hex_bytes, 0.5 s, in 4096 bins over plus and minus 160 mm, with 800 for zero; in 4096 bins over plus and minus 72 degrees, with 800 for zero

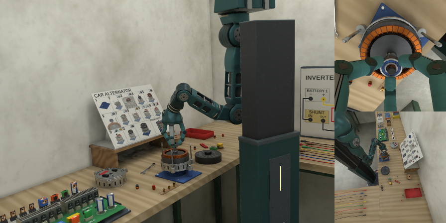R 5 402 1429, 2 100 1, 79 -1 -61, 26, tips 0 -20 151, 19 11 152, -19 11 151. Base. Camera 552, -1 18 98, 100 6 0

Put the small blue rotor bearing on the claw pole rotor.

7FD800944800800800C8880D805808800800800800800800800800800
